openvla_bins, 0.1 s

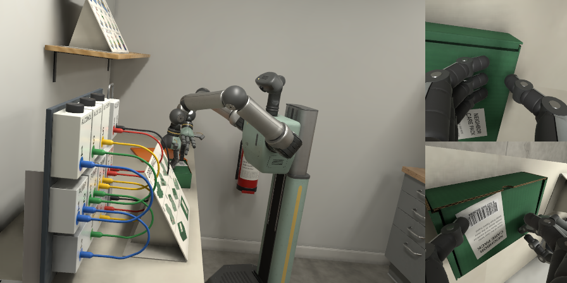R -143 69 1909, -7 90 -43, 31 -39 -87, 69, tips 0 -44 145, 23 102 129, 0 43 147, -23 101 130. L -220 109 1775, -27 95 17, -93 -21 -31, 20, tips 0 20 145, 23 -17 146, 0 -18 146, -23 -17 146. Base. Camera 1451, 13 -97 -21

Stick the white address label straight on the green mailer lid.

128 127 129 120 127 126 109 128 128 128 128 128 128 128 128 128 128 128 128 128 129 128 128 128 128 54 128 128 128 128 128 128 128 128 128 128 128 128 128 128 128
